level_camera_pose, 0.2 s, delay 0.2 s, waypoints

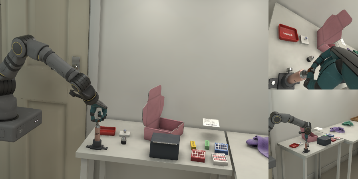R -119 551 1626, 0 100 0, 76 0 65, 2, tips 15 27 91, 16 47 93, 5 38 53. Camera 1428, 1 24 97, 100 -6 0
R470638657500600500576500565002t500500500i500500500m500500500

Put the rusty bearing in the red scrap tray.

R470635657500600500577500564000t502514492i503485489
